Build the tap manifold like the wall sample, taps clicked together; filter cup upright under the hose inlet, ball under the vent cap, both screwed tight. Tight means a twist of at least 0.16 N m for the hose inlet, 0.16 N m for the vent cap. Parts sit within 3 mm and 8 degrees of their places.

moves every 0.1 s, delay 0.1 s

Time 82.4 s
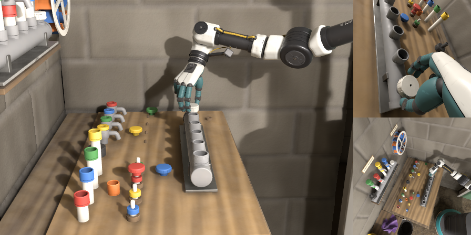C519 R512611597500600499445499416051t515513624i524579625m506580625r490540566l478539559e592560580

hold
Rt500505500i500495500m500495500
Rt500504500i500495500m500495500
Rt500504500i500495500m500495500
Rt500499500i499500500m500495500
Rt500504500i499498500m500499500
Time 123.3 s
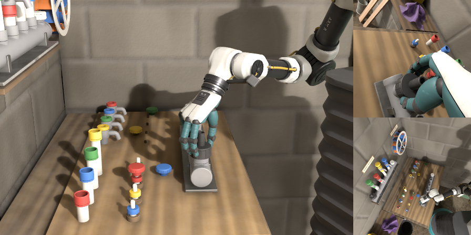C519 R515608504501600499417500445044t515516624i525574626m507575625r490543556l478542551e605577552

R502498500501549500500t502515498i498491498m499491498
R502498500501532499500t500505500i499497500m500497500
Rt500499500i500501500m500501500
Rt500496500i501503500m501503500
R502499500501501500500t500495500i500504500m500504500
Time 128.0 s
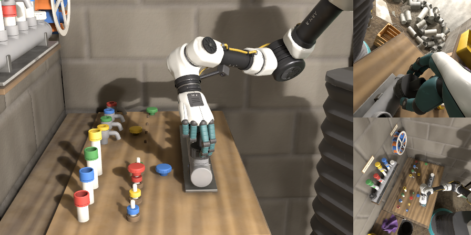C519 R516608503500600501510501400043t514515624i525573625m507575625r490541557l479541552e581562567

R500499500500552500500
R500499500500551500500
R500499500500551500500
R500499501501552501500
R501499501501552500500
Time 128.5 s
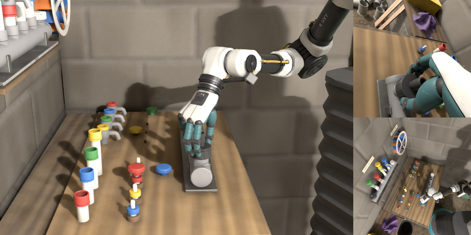C519 R515609503501600499428500430043t514515624i525573625m507575625r490542556l478541551e601572560

R501499501502552500500
R501499501502549500500t502515498i498491499m499491498r500501499
R502499501502532499500t500505500i499497500m500497500r500501500
R502499501501514499500t499499500i500501500m500501500r500499500
R502499501t500497500i500503500m500503500r500499500
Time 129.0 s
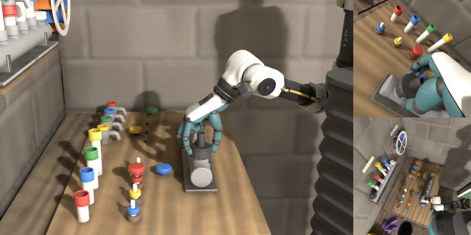C519 R515608503500600499400500496045t515515624i524575626m507576626r490543556l478542551e611584530

Rt500495499i500504499m500504499
Rt500493499i499509499m500508499r500499504l500500503
Rt500496500i499509499m500506499l500499503
Rt500499501i499505500m500503500r500499507l501498506
Ri500500501
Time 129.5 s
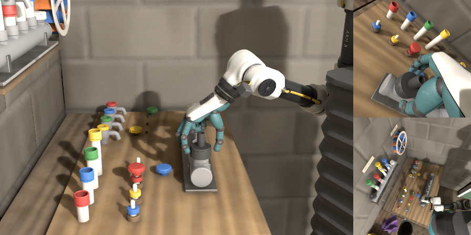C519 R516608504500600500400500498061t515508624i524585625m507584625r491541560l478541554e612584529

Rr500500504l500500503
R500499499500496500500l500500502
R500499499500480500500i500499500r499500502
R500499499500461500500
R500499500500450500500r500500501l500499501
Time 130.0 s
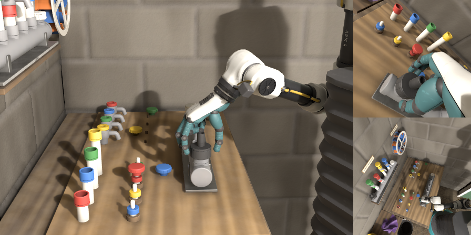C519 R515609504501600500402501479059t515509625i524584626m507584625r490540565l479540559e608581542

R501499499500449500500
R501498498500448500500
R501498497499449500500
R500498498499449500500
R500498498499449500500
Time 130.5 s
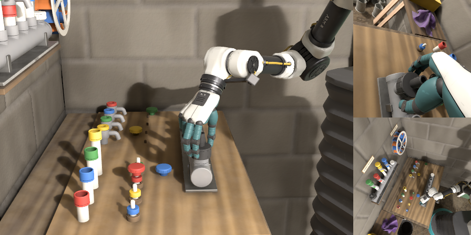C519 R516609504500600501448501415059t515509625i524584626m507584625r490540566l478539560e593565568

R499498498499448500500
R500498498499448499500
R500498498500449499500
R501498498500451500500
R501498498500468500500
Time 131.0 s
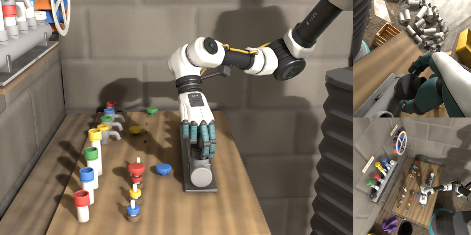C519 R516609504499600501535501406059t515509625i524584626m507584625r490540566l478539560e575566559

R501498499500487499500
hold
Rt500504500i500496500m499495500
hold
Ri500496500m500495500
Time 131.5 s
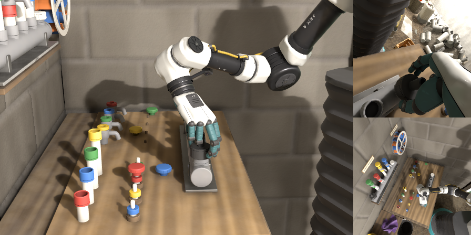C519 R516609504500600500559500420055t515511625i524582626m506582625r490540566l478539560e571570550

Rt500504500i500495500m500495500
Ri500495500m500495500
Rt500499500i500494500m500495500
Ri500494500m500499500
Rt500500499i500498500
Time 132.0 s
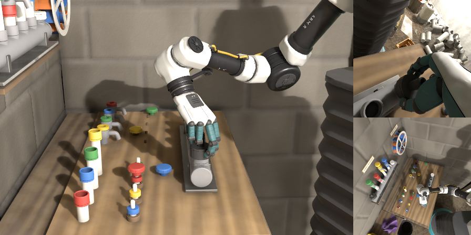C519 R516609503500600500559500420048t515511625i524574626m506576625r490540566l478539560e571570550

Rt500510499i499497499m500497499r500500499l501501499
Rt501518498i499493498m500492498r500500497l501501497
Rt501522496i499490497m500490497
Rt501520497i499490498r500500497l500500497
Rt501521496i499488498m500489497r500500497l500500498
Rl500500498
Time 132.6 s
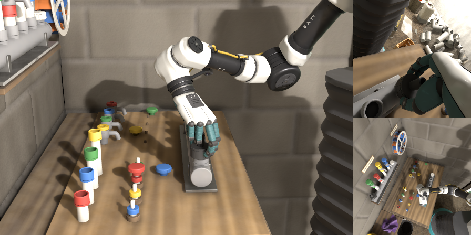C519 R516609504500600500559500419044t516515624i524574625m506575625r490540562l479540556e571570550

Rr500500497l501501498
R501498499500503500500
R500498499500520500500r500501497l500501498
R500499499500539500500
R500499500500549501500
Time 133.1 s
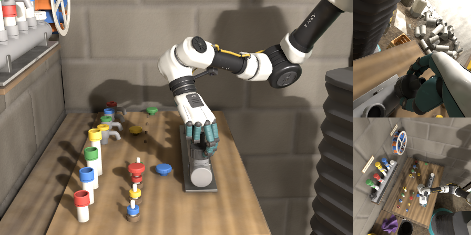C519 R516609503500600500544500410044t515515624i524573625m507574625r491541558l479541553e572569553

R500499500500551501500i498489498r499501498l500501498
R500499500500551500500
R500499500500552500500
R500499500500551501500
R500499500501551501500
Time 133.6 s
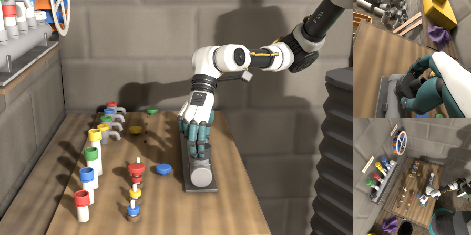C519 R515609503500600500449500414044t514515624i524574626m507575625r490542556l478542551e592564569

R500499500501551500500
R500499501501553500500
R500499501501553500500t503520497m499488497r500501500
R501499501502549500500t502515498i499491498m499491498
R502499501502531499500t500505499i500497499m500497499
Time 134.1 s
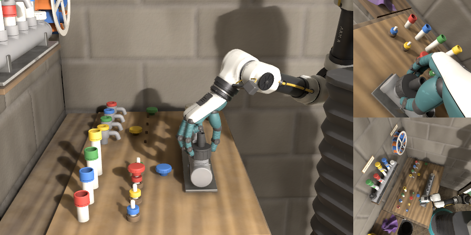C519 R515609503500600499401500486044t516515624i524574626m506575625r490542556l478542551e611583535

R502498501501513499500t499499500i500501500m500501500r500499500
R502499501501503500500t499496500i500503500m500503500
Rt499495500i499504500m500504500
Rt500493500i499510500m500508500r500499504l500498504
Rt500497500i499509499m500505500l500499503
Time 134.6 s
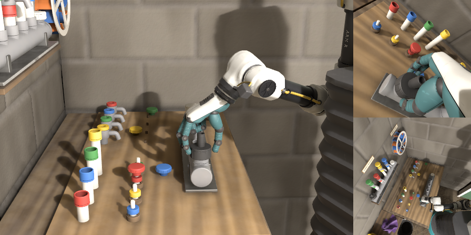C519 R516609504500600500400500497056t514510624i524581626m507581626r490541557l478541552e612584529

Ri499505499r500499507l501498506
Ri500499500
Rr500500504l500500503
R500498499500497500500r500500502l500500502
R500498499500480500500r500500502l500500502
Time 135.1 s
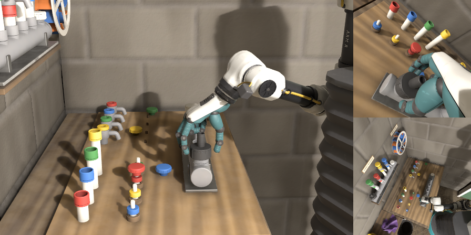C519 R516609504500600500400500497060t515509624i524584626m507584626r490540564l479540558e612584528

R500499499500461500500
R500500500500451500500
R500499499500449499500
R501498498500448499500
R501498497499448500500
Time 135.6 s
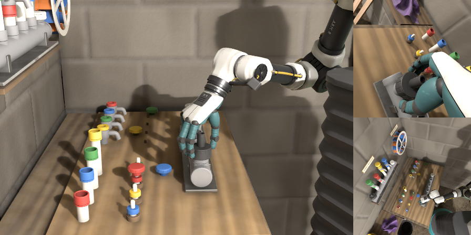C519 R516609504500600501434501425060t515509624i524584626m507584626r490540566l479539559e597569564

R500498497499449500500
R500498498499450500500
R500498498499448499500
R500498499500448499500
R500498498499448500500
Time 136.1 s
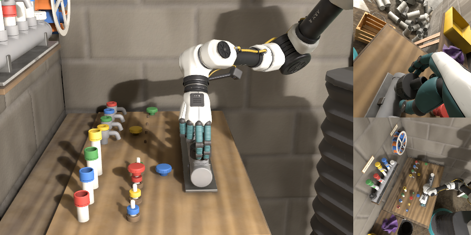C519 R516609504500600501517501401060t515509624i524584626m507584626r490540566l479539559e578564563

R501498498499451500500
R501498498500468499500
hold
R501498500
R501498500500499500500t500505500i500496500m500495500
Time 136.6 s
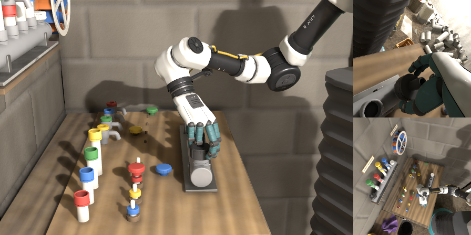C519 R516609503500600500559500419060t515509624i524584626m507584626r490540566l479539559e571570550

hold
R501499499500500500500t500505500i500495500m500495500
Rt500504500i500495500m500494500
Rt500499500i500495500m500494500
Ri500494500m500494500
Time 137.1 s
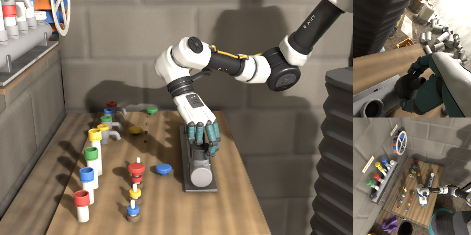C519 R516609504500600500560500420049t514513624i524577626m506577626r490540566l479539559e571570550

Ri500494500m500500499
Ri500497500
Rt501509499i499497499m500495498r500500499
Rt501517498i499493498m500491498r500500497l500500497
Rt502522497i499490498m499489498l501500497
Rr500500497
Rt502521497i499489498m500488497r500500497l501501498
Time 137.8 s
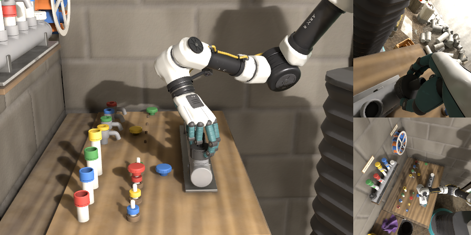C519 R516609504500600500560500420044t514514624i524574625m506574625r490540563l479539557e571570550

Rl500500498
Rr500500497l500500498
R501498499500503500500r500500497l500500498
R501499500500520500500
R500499500500539500500m499489497r500501498l500501498
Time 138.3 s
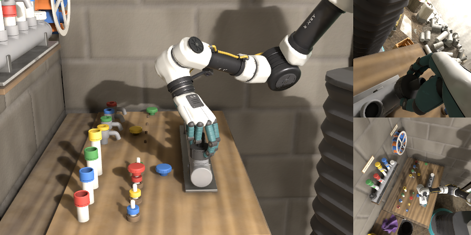C519 R516609503500600500551500414044t515514624i524573625m507574625r490540559l479540553e572569553

R500499500500550500500
R500499500500551500500
R500499500500551500500r499501499l500501499
R500499500500551501500
R501499500501551501500
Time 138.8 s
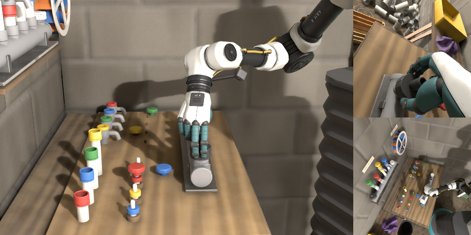C519 R515609503501600500474500404044t514515624i524574626m506575625r490541557l478541552e584562569

R501499500501551500500m500487497r500501499
R501499500500552500500
R501499500500552500500
R501499501501552500500
R502499500501549500500t502515498i499491498m500490497
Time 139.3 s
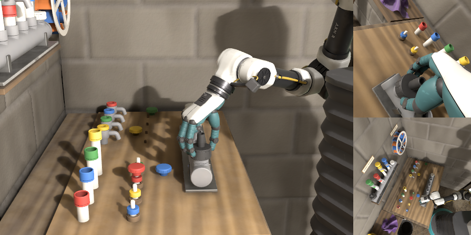C519 R515609504500600499405500469044t515515624i524574626m507575626r490542556l478542551e608580544

R502499500502532500500t500505499i499497499m500497499
Rt499499500i500501500m500501500
R502499501501503499500t500497500i500503500m500503500
Rt500495500i500504500m500504500
Rt500493500i499509500m499508500r500500503l500499501
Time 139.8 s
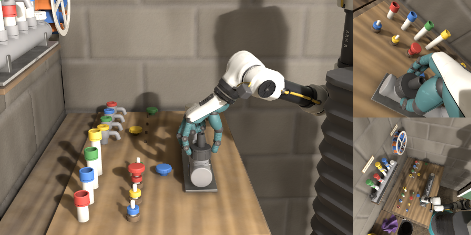C519 R515609504500600500400500497051t514512624i525579626m507579626r490542556l478542551e612584529

Rt501497500i499508499m499506499r500499504l501498505
Ri499504499m500503499r500498507l500499504
Rl500499503
Ri500498500r500499505l500500502
R500499499500497500500r500500502
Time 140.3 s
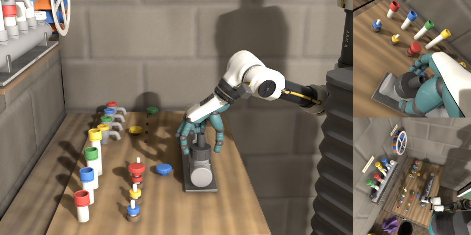C519 R516609504501600500400501497060t515509624i523585625m507584625r490540563l478540556e612584529

R500499499500480500500r500500502l501500502
R500499499500461500500
R500499499500451500500l500500502
R500499499500448500500
R501499498499448500500
